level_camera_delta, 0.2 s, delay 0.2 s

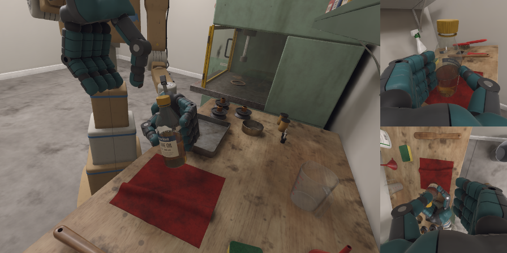R -141 140 425, 25 95 -17, -91 29 29, 56, tips 0 -42 180, 43 40 184, 14 40 184, -14 40 184, -43 40 184. L -12 295 454, 17 6 -98, -96 24 -15, 57, tips 0 51 180, 43 -31 184, 14 -31 184, -14 -31 184, -43 -31 184. Camera 421, 5 50 86, 99 -11 0

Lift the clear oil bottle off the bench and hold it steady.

R500502500500500500499t500501500i500500500m500500500r500500500l500500500 L433496460503529495485t500472494i500512497m500512497r500512497l500512497
